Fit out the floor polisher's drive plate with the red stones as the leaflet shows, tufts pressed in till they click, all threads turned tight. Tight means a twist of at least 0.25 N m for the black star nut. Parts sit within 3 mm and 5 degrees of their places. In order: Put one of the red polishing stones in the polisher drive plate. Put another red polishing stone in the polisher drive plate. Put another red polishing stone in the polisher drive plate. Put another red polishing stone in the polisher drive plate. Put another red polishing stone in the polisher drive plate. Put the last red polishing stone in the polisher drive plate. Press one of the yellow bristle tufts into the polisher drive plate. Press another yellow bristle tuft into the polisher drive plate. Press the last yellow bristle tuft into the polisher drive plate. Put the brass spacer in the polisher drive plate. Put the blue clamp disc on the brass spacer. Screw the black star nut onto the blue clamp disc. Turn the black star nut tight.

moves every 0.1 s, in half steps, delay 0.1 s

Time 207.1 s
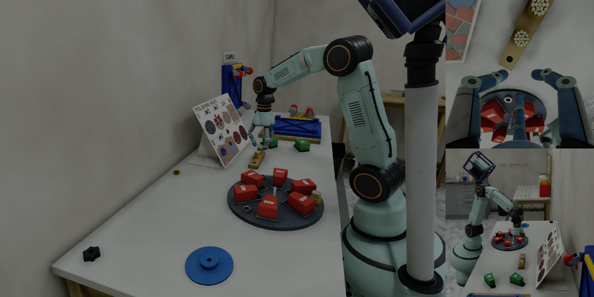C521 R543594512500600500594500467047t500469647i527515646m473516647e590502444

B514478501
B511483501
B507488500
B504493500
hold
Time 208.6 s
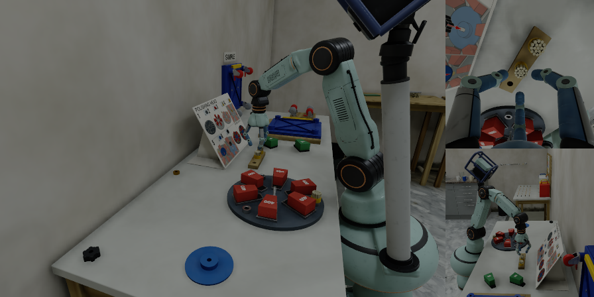C521 R541600526500600500594500467047t500469647i527515646m473516647e585503459

hold
hold
hold
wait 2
R500506500
R500512500502498499500
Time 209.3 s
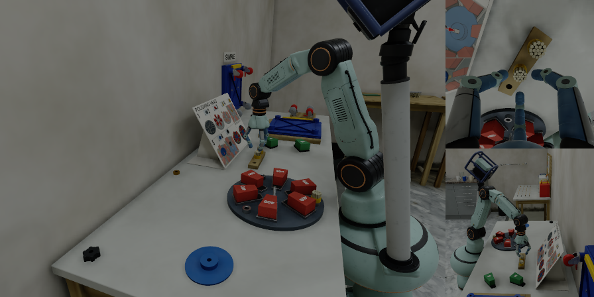C521 R541602527500600500594500466047t500469647i527515646m473516647e585504461

R499524498
R499532498
R500536500
R500534500
R500526500
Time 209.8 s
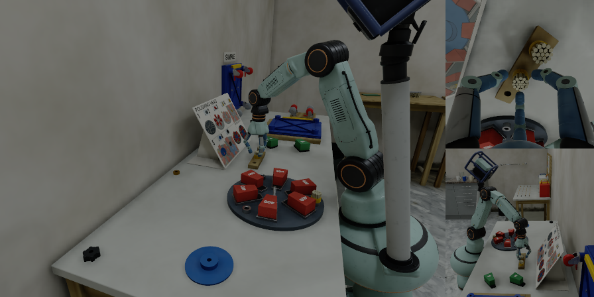C521 R541610527500600500594500467047t500469647i527515646m473516647e583505463

R500516500
hold
hold
hold
R500502500t500512500i490494500m511493500
hold
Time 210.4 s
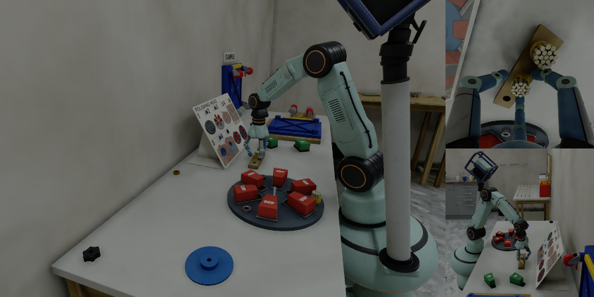C521 R541613526500600500594500467047t500469647i527515646m473516647e582506464

Rt500511500i490494500m510494499
Rt500504498i495497498m506497497
Rt500512494i485491492m516491491
R501500502t500520489i475486484m526485484
R500490500t500523487i471484480m529484480
